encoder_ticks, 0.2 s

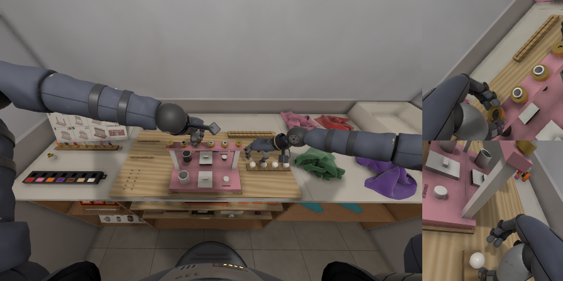R joints 91 56 -118 101 102 -27 -27, 513 -208 900, 0 0 -100, 51 86 0, 42, tips 15 18 124, 24 75 125, 7 76 125, -10 40 66, -22 39 60. L joints 114 31 -116 122 59 -61 88, 490 53 1050, 2 0 -100, -97 26 -2, 21, tips 16 -30 123, 23 -65 125, 6 -67 125, -10 -43 56, -22 -42 51. Torso joints 745. Base. Head 0 48. Camera 129 0 1455, 67 0 -74, 0 -100 0
3078,2690,704,3200,3210,1735,1744,42,15,18,124,24,75,125,7,76,125,-10,40,66,-22,39,60,3342,2404,724,3438,2723,1359,3044,21,16,-30,123,23,-65,125,6,-67,125,-10,-43,56,-22,-42,51,745,0,0,2048,2049,2594

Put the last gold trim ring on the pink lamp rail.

3077,2690,704,3199,3210,1736,1743,42,15,18,124,24,75,125,7,76,125,-10,40,66,-22,39,60,3342,2404,724,3438,2724,1359,3044,7,18,-41,120,23,-60,124,6,-61,123,-10,-42,56,-21,-42,51,745,0,0,2048,2049,2594
